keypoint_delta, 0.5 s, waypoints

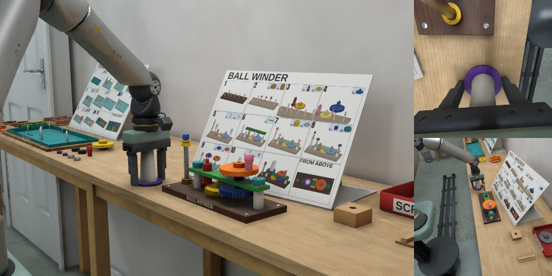R -148 315 1231, 0 100 0, -73 1 -68, 71. Base. Camera 328, 0 17 98, 100 1 0

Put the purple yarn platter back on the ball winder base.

R500469493492501493507501507
